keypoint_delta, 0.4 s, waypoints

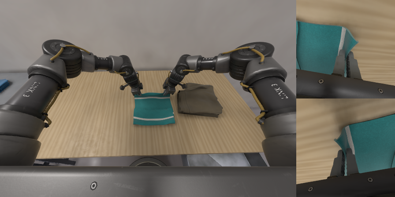R 127 568 493, -21 97 14, 4 15 -99, 6. L -63 569 486, 20 97 15, -3 -15 99, 6. Base. Head 0 52. Camera 1421, 0 79 62, 100 0 0

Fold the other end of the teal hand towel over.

R500478466500494519501500511 L500478466501495521501501513 B500500500
